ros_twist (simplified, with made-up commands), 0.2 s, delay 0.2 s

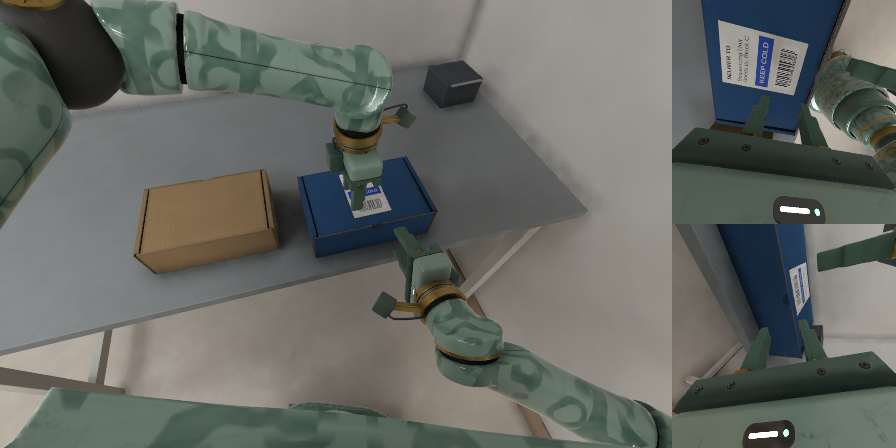R 422 -88 83, 89 30 -35, 33 12 94, 40. L 492 5 131, -1 0 -100, -94 -33 1, 40. Base. Camera 143 5 544, 56 5 -83, 9 -100 0

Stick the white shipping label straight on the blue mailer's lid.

right_twist: {linear: {x: 0.000, y: 0.000, z: 0.000}, angular: {x: 0.00, y: 0.00, z: 0.00}}
right_gripper: {position: 0.040}
left_twist: {linear: {x: -0.012, y: 0.064, z: 0.035}, angular: {x: 0.00, y: 0.00, z: 0.00}}
left_gripper: {position: 0.040}
cmd_vel: {linear: {x: 0.000, y: 0.000}, angular: {z: 0.00}}
